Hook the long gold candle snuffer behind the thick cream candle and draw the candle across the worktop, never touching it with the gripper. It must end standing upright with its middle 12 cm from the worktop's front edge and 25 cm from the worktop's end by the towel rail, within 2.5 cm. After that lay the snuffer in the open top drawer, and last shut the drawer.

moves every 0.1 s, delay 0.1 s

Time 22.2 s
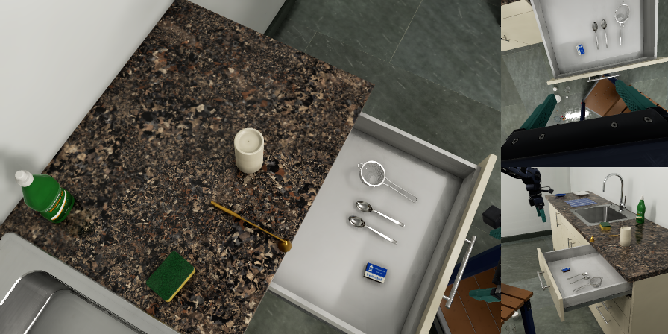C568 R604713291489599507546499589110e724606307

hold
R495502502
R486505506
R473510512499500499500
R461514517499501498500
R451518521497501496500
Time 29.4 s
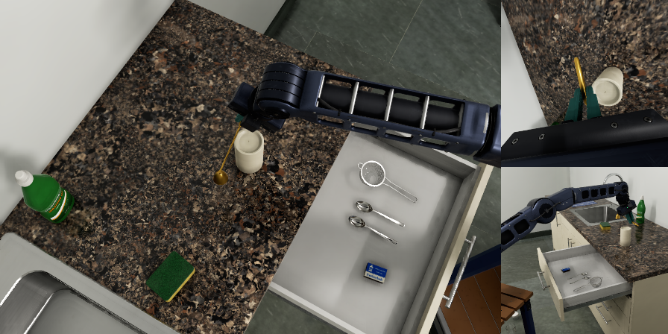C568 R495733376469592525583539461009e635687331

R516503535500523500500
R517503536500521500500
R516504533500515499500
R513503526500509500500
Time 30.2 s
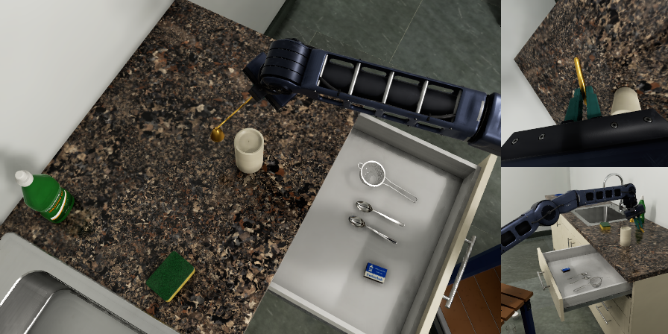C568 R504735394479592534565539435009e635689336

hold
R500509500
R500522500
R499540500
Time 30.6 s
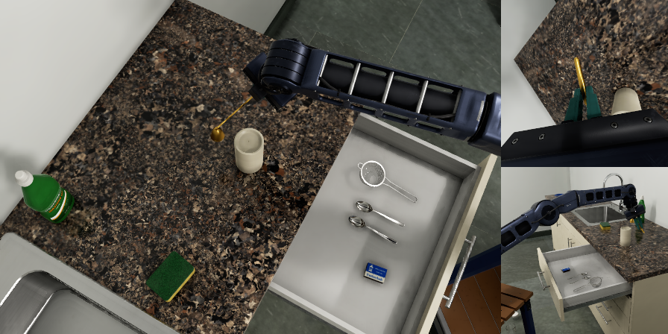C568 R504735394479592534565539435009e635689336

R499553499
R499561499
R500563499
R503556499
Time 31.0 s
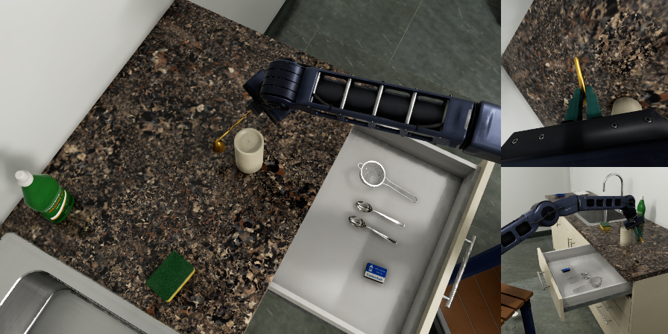C568 R503751394479592534565539435009e634690335

R506546499
R513529498
R517515498
R516505499500497500500
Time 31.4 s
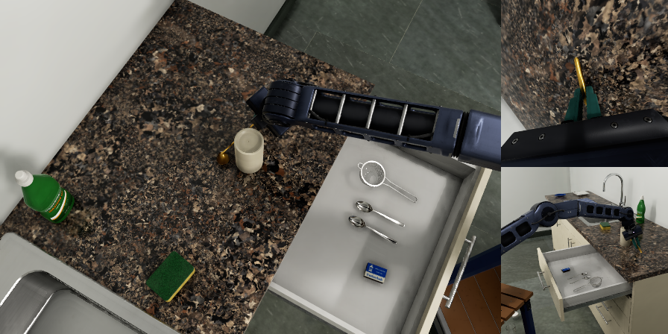C568 R505768394479592534565539435009e634691333

R511501501500493500500
R504500502500487500500
R499499504500482500500
R496499504500477500500e507492516
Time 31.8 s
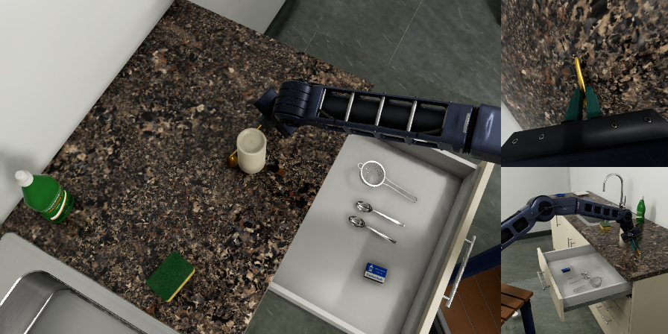C568 R509769394477592532569539439009e636684332

R494499505500475500500
R492499504500475500500
R492499504500475500500
R491499502500475500500
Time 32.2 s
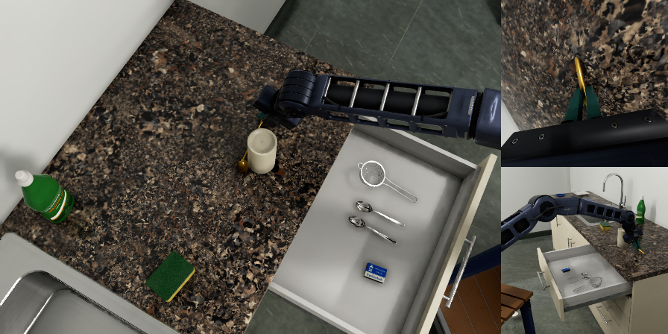C568 R507769395469592524584539463009e639682338

R491499502500475500500
R491500502500475500500
R492500502500475500500
R494500503499475501500
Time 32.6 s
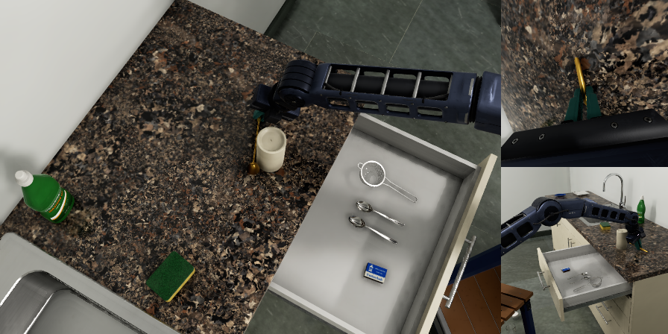C568 R504769396463592515592538488009e640683346

R496500504499475501500
R499499506499476501500
R503499509500478500500
R507499513500482500500
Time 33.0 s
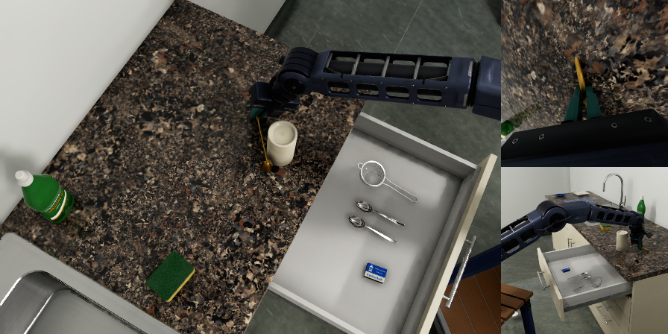C568 R503769397460592503591539514009e642687356

R510500516500487500500
R512500516500492500500
R510500513
R507499508500498500500
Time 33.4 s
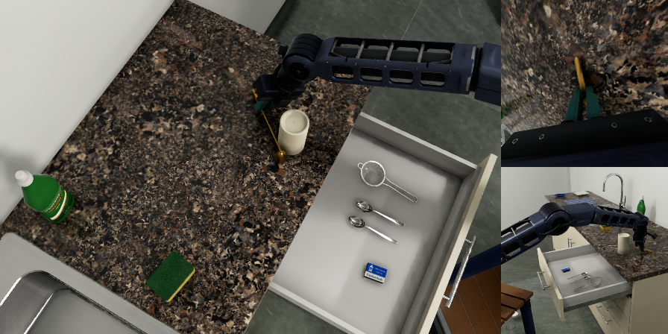C568 R506769402460592498588539527009e644688363

hold
hold
hold
hold
R496493496
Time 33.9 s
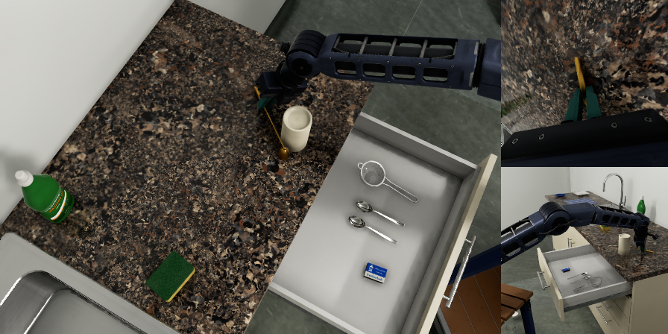C568 R507769403460592497588539528009e646687364

R491484491
R485468486
R484456482
R486452473500499500500
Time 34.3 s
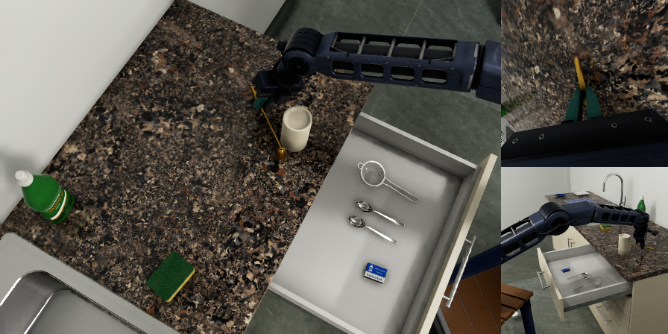C568 R504763401460592497588539528009e645687363

R491456462
R497467449500497500500
R504477439500496500500e509459470
R513488435500495500500
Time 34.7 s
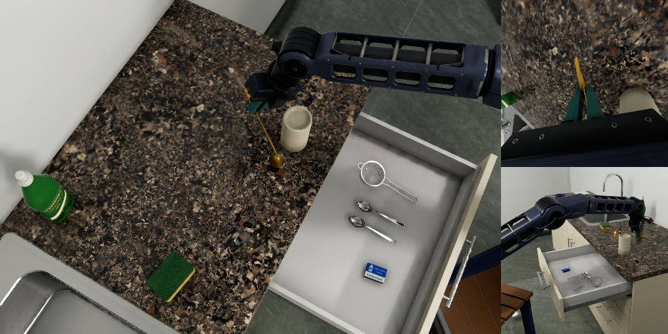C568 R501750390460592497587539529009e644683356

R520497434499495500500
R528504437499495499500
R534509439499495499500
R540512443500495499500
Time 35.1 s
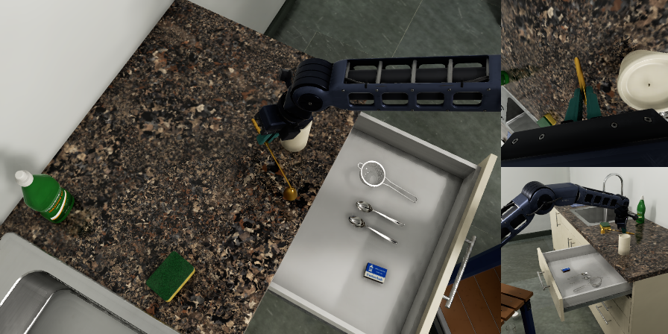C568 R508748366460592494585539535009e649667347

R544514446500495500500
R547516448500495500500e527459481
R548517450500495500500
R549517451500495499500
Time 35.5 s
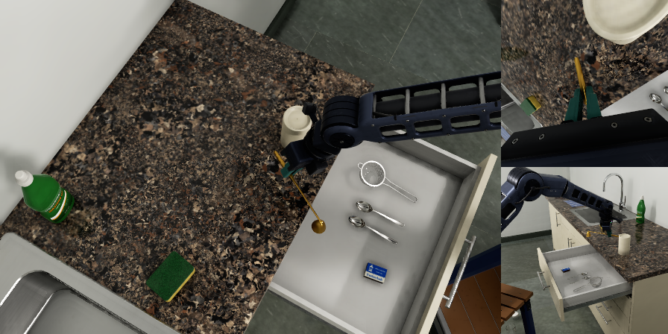C568 R522753348461592492583539539009e659652342

R549516452500495499500
R548518452500495499500
R546521452500495499500
R540529453499495499500
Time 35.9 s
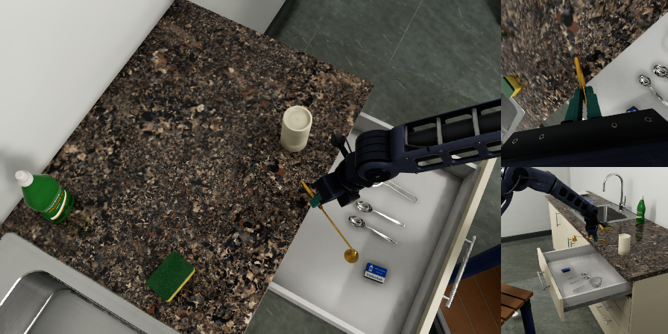C568 R536758334461592491581539543009e667641336

R532538455499495499500e500496486
R520550461499495500500
R509558467500495500500
R500564477
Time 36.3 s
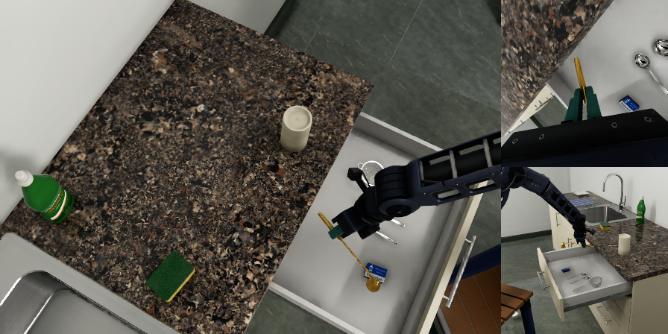C568 R548772318462592487578539548009e668639332

R496565483
R496561490
R498553495
R499541498
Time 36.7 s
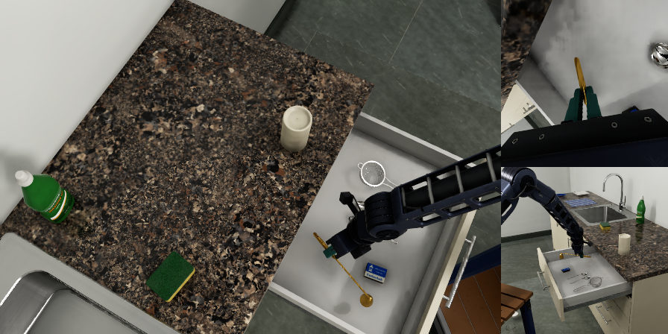C568 R547793312463592487578538550009e658649331

R500531500
R500521499
R500515500
R500508500
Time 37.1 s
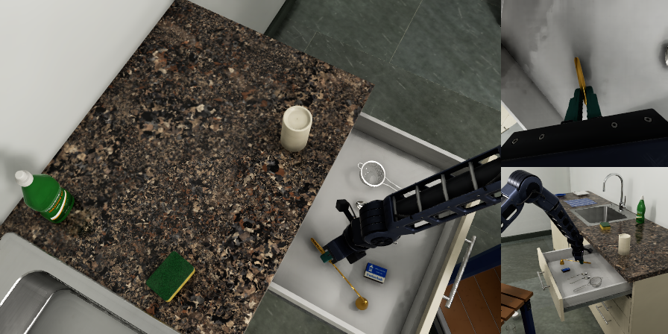C568 R547803312463592487577539550009e652656331

hold
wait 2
R501500500500500500510
R500500500500500500509
hold
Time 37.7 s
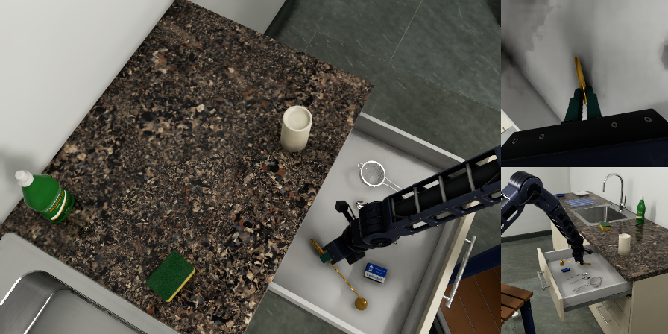C568 R547805312463592487577539550009e651658331

hold
hold
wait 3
R503489499e506492497
R508478498500499500512e513483496
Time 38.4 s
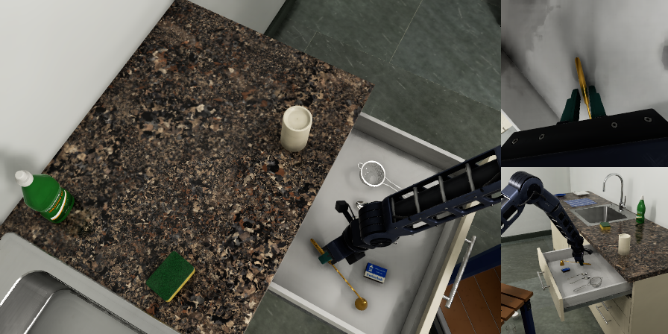C568 R547805312463592487577539550018e651658331

R520465497501498501500
R532459496502496503500
R544459494505493507500
R551464493509489511500
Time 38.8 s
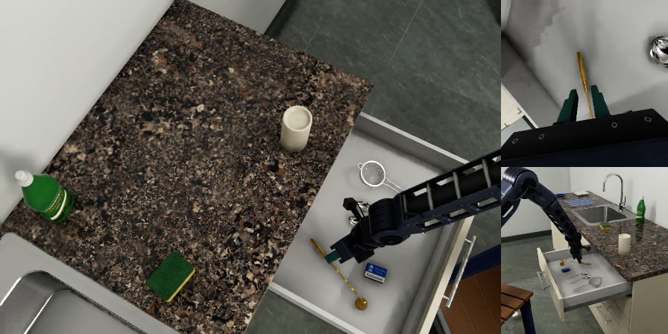C568 R552796311462592487576539552030e658650330

R556470492512486514500
R558473492513485514500
R561474492514485513500
R564475491515484511500
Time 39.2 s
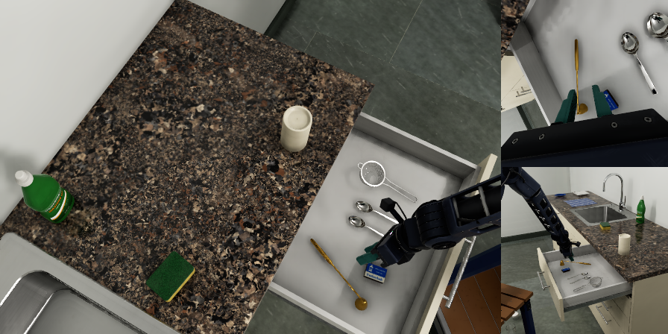C568 R567786309452587491564542564030e672634324

R567476491516484508500
R568476491516484504500e552466456
R569477491516484500500e555469460
R570480492516484496500e556471465
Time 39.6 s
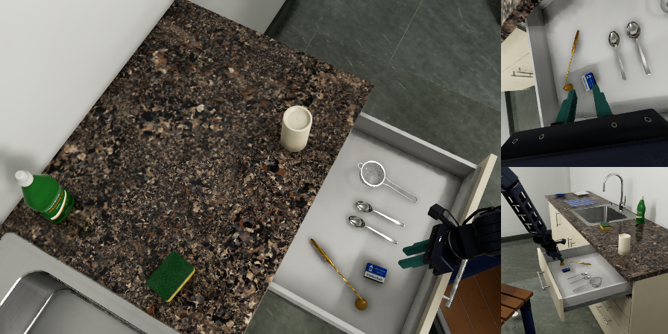C568 R591777306443582496544535583030e689621310

R570488490516484493500e552477466
R568496490515485491500e544483468
R562509492514486489500
R553520497512487489500
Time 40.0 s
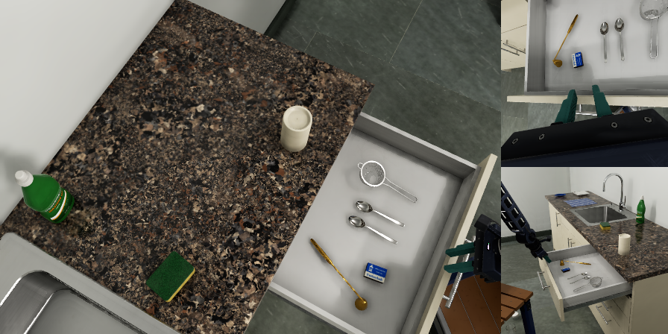C568 R614772303447585501529517594030e706613299

R537534502510489490500
R522542505508492493500e467519471
R508542505505495495500e459523473
R501535505e463522478
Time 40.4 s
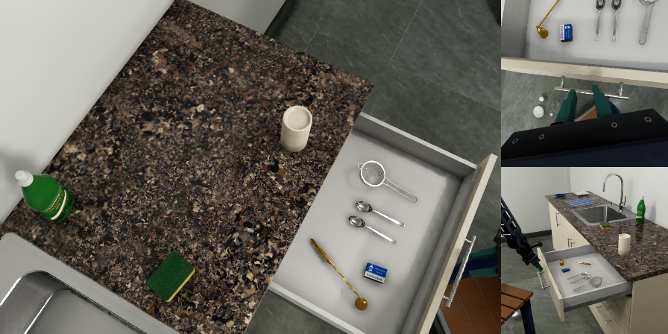C568 R629781303456590505517503599030e705614290

R499521503
R499510502
hold
hold
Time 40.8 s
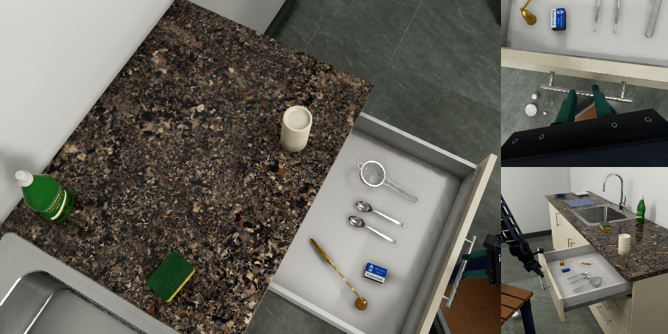C568 R629790304458591506515500599030e696620285

hold
R495501503
R490501506
R485501508
R482500509
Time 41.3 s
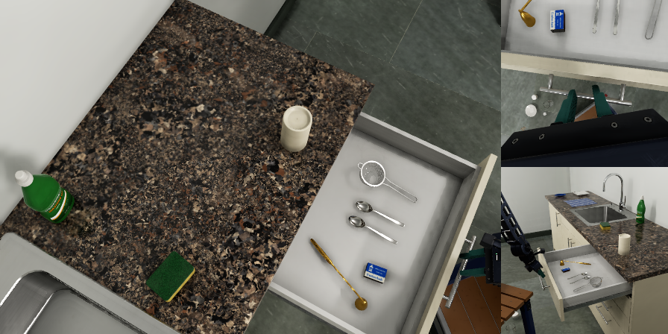C568 R627790305458591506515500599030e695620285

R476500513500500501500
R467500517500501503500
R455500524501503506500
R448500528502506509500
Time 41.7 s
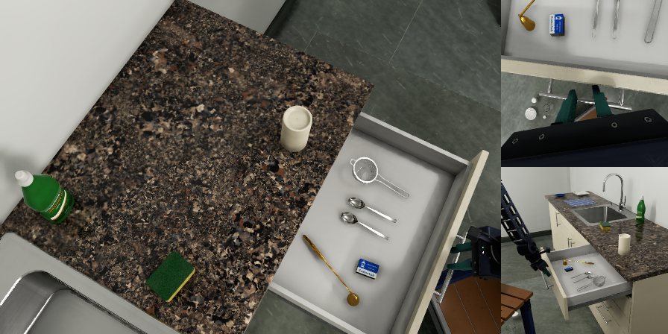C568 R619791309457590507516500599030e691622289

R442500531503507512500
R440500532503508513500
R440500532503508513500
R441500532504509513500e468530481
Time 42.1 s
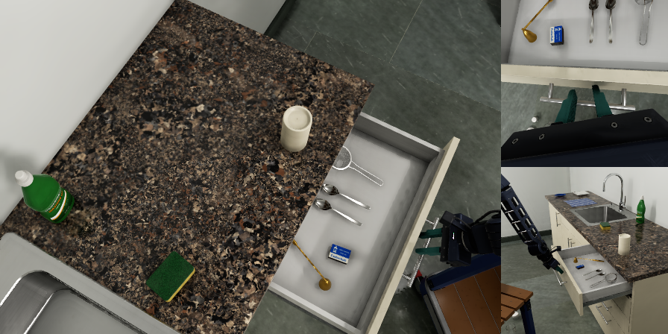C568 R601791319447584513524500597030e682628286

R441501532504509513500e468532479
R441501532505509513500e467535478
R441501532505508513500e467538477
R442500532505508513500
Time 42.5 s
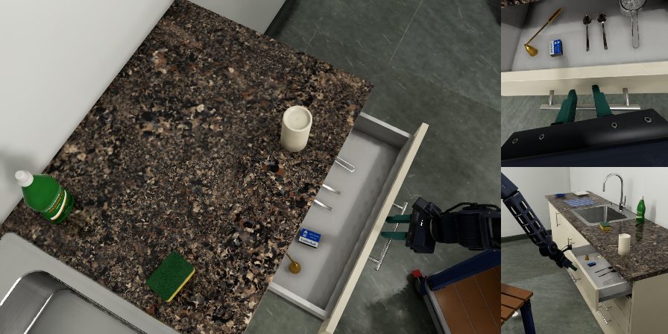C568 R581791330437575522533500594030e671638280

R442500532505508513500
R442500532505509512500
R442500532505508511500
R443500531505508510500
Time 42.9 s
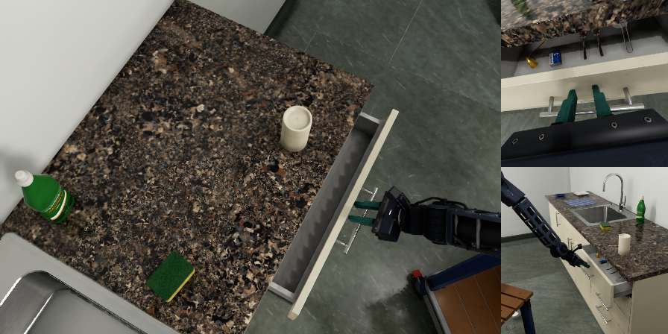C568 R562791341430564532542500591030e661652273

R446500529504505508500
R451500526503503505500
R461500521
R469500516
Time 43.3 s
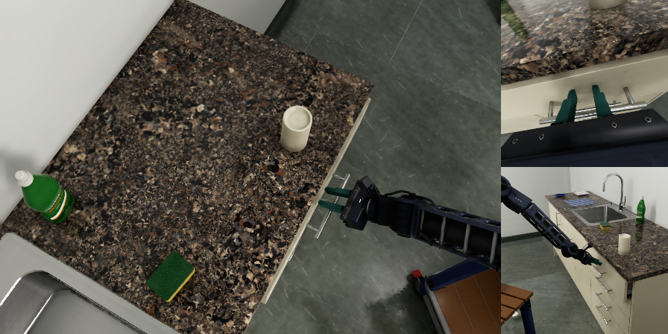C568 R544791350427556539547500588030e651666270

R478500512
R484500509
R488500507
R492500505
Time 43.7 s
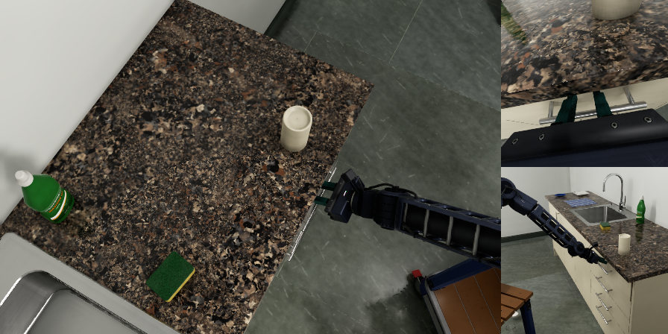C568 R536792354427556539547500588030e647670274

R495500502
hold
hold
R504499497e502496500
R513498493e506492495
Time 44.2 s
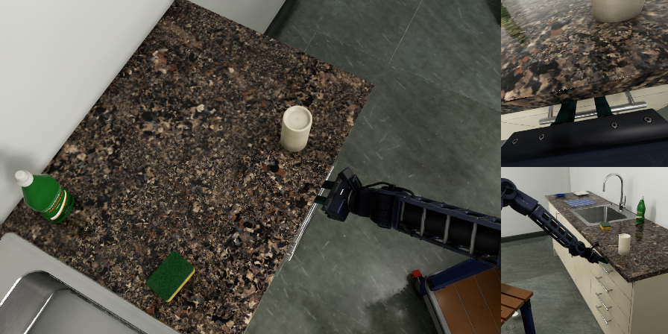C568 R535791355427556540548500588030e647670275

R525495486e513486488
R536491481500500500529e519480480
R542484477e526473477
R545479476500500500540e531469476
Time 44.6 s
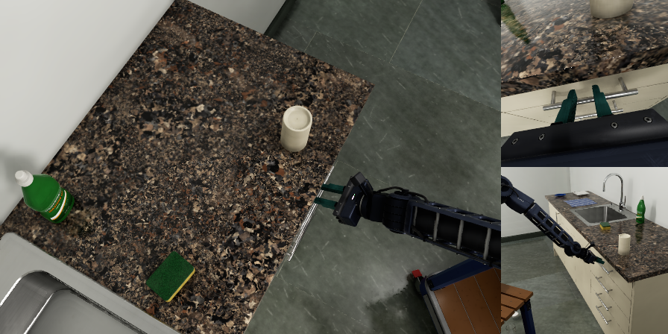C568 R542790351427556539547500588030e650667272

R542476477500500500540e533469478
R537476480500501500540e531471481
R528480484500501500527e525477486
R520485489e519483490
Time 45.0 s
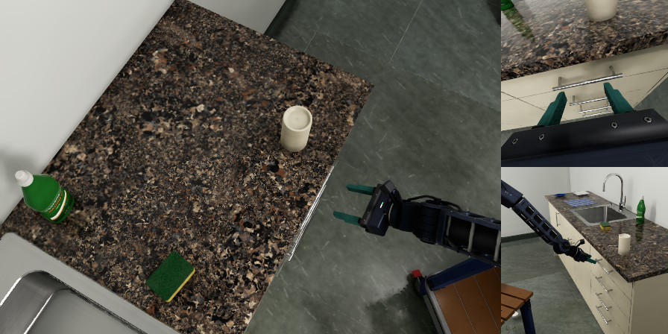C568 R557782343427556539548500588070e660657264

R512491494500500500500e511491494
hold
hold
hold
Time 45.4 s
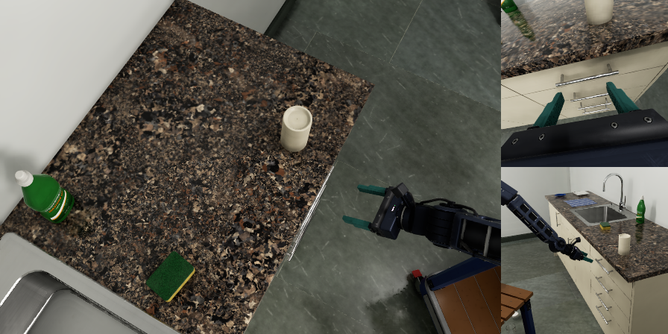C568 R561779341427556540548500588080e665652262

hold
hold
hold
hold
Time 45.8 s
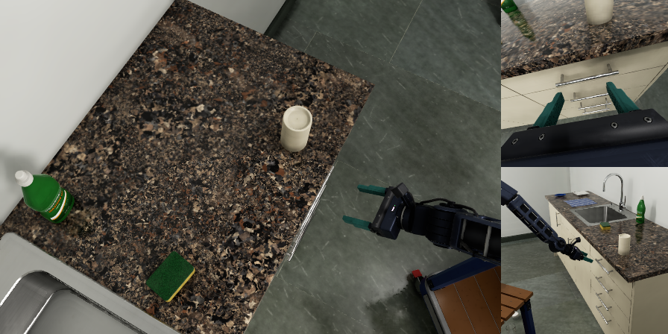C568 R561779341427556540548500588080e665652262

hold
hold
hold
hold
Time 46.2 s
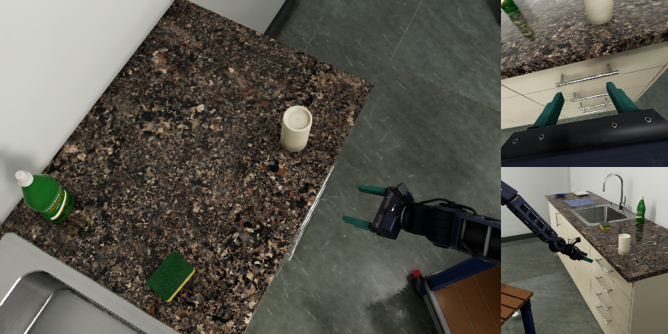C568 R561779341427556540548500588080e665652262

done
